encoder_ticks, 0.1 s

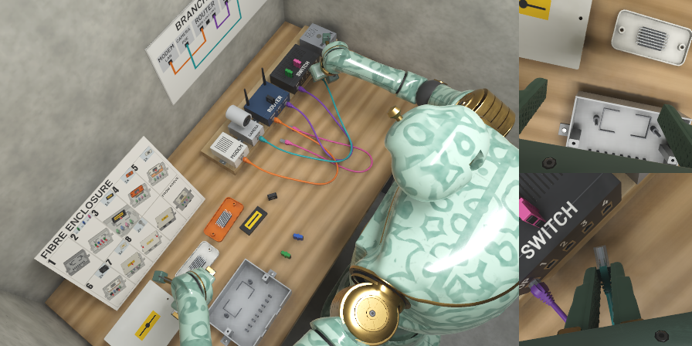R joints 29 35 -17 86 51 -99 74, 543 -419 81, 38 -24 -89, -53 -85 0, 12. L joints 106 77 -123 117 -128 69 -153, 417 385 157, 27 0 -96, 0 -100 0, 110. Torso joints 423. Base. Camera 40 400 1303, 34 -30 -89, -81 -58 -11
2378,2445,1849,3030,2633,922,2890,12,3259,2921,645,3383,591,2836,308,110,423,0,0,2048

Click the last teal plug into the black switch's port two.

2385,2497,1861,3098,2713,903,2814,0,3257,2920,644,3382,591,2833,309,110,424,0,0,2048
